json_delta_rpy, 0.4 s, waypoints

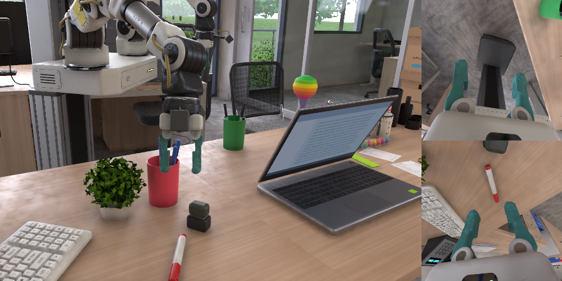R 477 -608 911, 6 -28 -96, 98 17 1, 40. L 351 119 993, 0 0 -100, 0 -100 0, 72. Camera 651 -1212 1171, -19 93 -32, 98 21 3

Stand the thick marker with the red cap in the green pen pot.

{"right": {"position": {"x": -0.2, "y": 0.6, "z": -40.8}}, "left": {"position": {"x": 0.0, "y": 0.5, "z": -41.4}, "rotation": {"roll": -0.1, "pitch": -0.1, "yaw": 0.0}}}
